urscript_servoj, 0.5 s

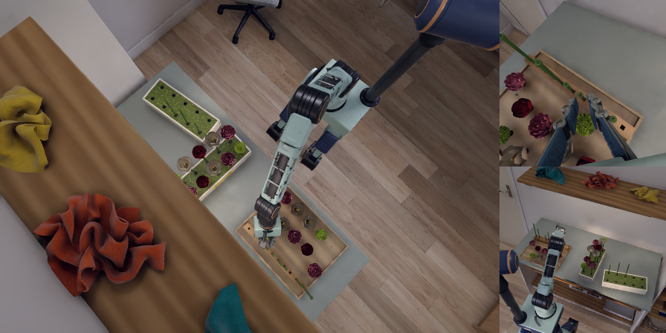R joints 2 44 19 86 9 28 -43, 684 205 113, 35 36 -86, 71 -71 -1, 22. Torso joints 302. Base. Camera 647 80 1260, -13 -12 -98, -66 75 0
servoj([0.0392, 0.7598, 0.3368, 1.4926, 0.1609, 0.4896, -0.7503])
rq_move(215)
set_torso([0.302])
set_base([0.000, 0.000, 0.0000])

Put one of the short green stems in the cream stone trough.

servoj([0.0117, 0.8231, 0.3252, 1.4516, 0.1518, 0.4614, -0.7434])
set_base([0.000, 0.000, -0.0003])
